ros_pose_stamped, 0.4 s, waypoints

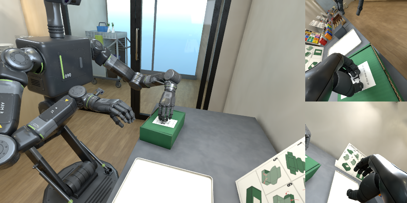R 438 -110 181, 67 4 -74, 74 4 67, 50, tips 15 15 125, 21 79 125, 4 79 125, -12 80 122, -27 81 110. L 515 125 97, 1 -7 -100, -11 99 -7, 21, tips 14 -29 125, 21 -64 126, 4 -64 125, -13 -65 122, -27 -67 109. Base. Camera 745 -619 557, -33 84 -43, 92 39 5
right_pose: {position: {x: 0.4377, y: -0.1101, z: 0.1806}, orientation: {x: 0.642, y: 0.678, z: 0.260, w: 0.246}}
right_gripper: {position: 0.0496}
right_thumb: {thumb_x: 0.0146, thumb_y: 0.0147, thumb_z: 0.1248}
right_index: {index_x: 0.0206, index_y: 0.0791, index_z: 0.1254}
right_middle: {middle_x: 0.0038, middle_y: 0.0795, middle_z: 0.1253}
right_ring: {ring_x: -0.0124, ring_y: 0.0796, ring_z: 0.1218}
right_little: {little_x: -0.0272, little_y: 0.0813, little_z: 0.1095}
left_pose: {position: {x: 0.5153, y: 0.1250, z: 0.0975}, orientation: {x: -0.056, y: 0.998, z: -0.034, w: 0.002}}
left_gripper: {position: 0.0207}
left_thumb: {thumb_x: 0.0145, thumb_y: -0.0285, thumb_z: 0.1249}
left_index: {index_x: 0.0213, index_y: -0.0641, index_z: 0.1258}
left_middle: {middle_x: 0.0040, middle_y: -0.0645, middle_z: 0.1254}
left_ring: {ring_x: -0.0126, ring_y: -0.0651, ring_z: 0.1221}
left_little: {little_x: -0.0275, little_y: -0.0667, little_z: 0.1092}
base: {forward: 0.0000, left: 0.0000, turn_left: 0.000}

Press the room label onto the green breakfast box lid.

right_pose: {position: {x: 0.4372, y: -0.1106, z: 0.1807}, orientation: {x: 0.642, y: 0.678, z: 0.260, w: 0.247}}
right_gripper: {position: 0.0495}
right_thumb: {thumb_x: 0.0147, thumb_y: 0.0144, thumb_z: 0.1248}
right_index: {index_x: 0.0206, index_y: 0.0793, index_z: 0.1254}
right_ring: {ring_x: -0.0123, ring_y: 0.0798, ring_z: 0.1219}
right_little: {little_x: -0.0272, little_y: 0.0814, little_z: 0.1095}
left_pose: {position: {x: 0.5122, y: 0.1254, z: 0.0982}, orientation: {x: -0.056, y: 0.998, z: -0.035, w: 0.001}}
left_gripper: {position: 0.0209}
left_thumb: {thumb_x: 0.0148, thumb_y: -0.0289, thumb_z: 0.1249}
left_middle: {middle_x: 0.0040, middle_y: -0.0645, middle_z: 0.1253}
left_ring: {ring_x: -0.0126, ring_y: -0.0651, ring_z: 0.1220}
base: {forward: 0.0002, left: 0.0006, turn_left: 0.000}
